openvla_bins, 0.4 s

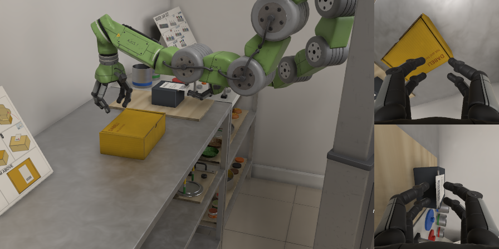R 10 -155 1979, -97 16 18, -21 -93 -30, 27, tips 19 -22 146, 18 22 146, -18 21 146, -18 -22 146. L -241 -67 1535, 1 86 51, -80 31 -51, 45, tips 19 30 147, 18 -31 147, -18 -30 147, -18 32 147. Base. Camera 720, 3 -92 -39

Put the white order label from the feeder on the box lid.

118 127 131 128 128 128 55 128 128 128 128 128 128 128 128 128 128 128 128 128 128 128 128 128 128 45 128 122 126 128 135 126 128 135 126 128 120 126 128 128 128
